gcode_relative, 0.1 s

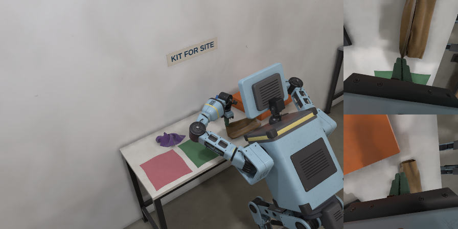R 460 -125 79, -1 -9 -100, -100 4 1, 2. L 484 97 89, 0 -4 -100, -99 15 -1, 1. Base. Camera -668 1016 1213, 75 -34 -56, -49 -86 -13

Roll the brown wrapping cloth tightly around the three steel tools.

T1 G91 G1 X5.6 Y-0.2 Z-3.1 A-0.3 B-3.6 C0.0 S0.2
T2 G91 G1 X4.1 Y-0.5 Z-3.0 A0.0 B0.0 C0.0 S0.0
